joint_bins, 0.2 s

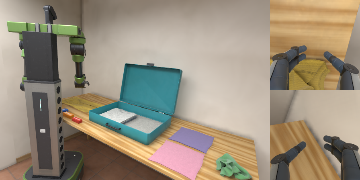R joints -15 17 83 9 -65 54, 727 -92 168, 84 -22 -49, 21 -70 68, 44, tips 0 -31 145, 12 30 146, -12 30 147. L joints -17 -13 112 -37 -85 -112, 400 189 68, -3 0 -100, 61 79 -2, 43, tips 0 31 146, 12 -29 147, -12 -30 147. Torso joints 691. Base. Camera -1372 -757 636, 97 -1 -23, 0 -100 6

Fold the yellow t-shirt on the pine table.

126 133 118 135 133 154 89 128 128 128 128 128 128 128 128 128 128 133 123 127 127 129 89 128 128 128 128 128 128 128 128 128 128 128 128 128
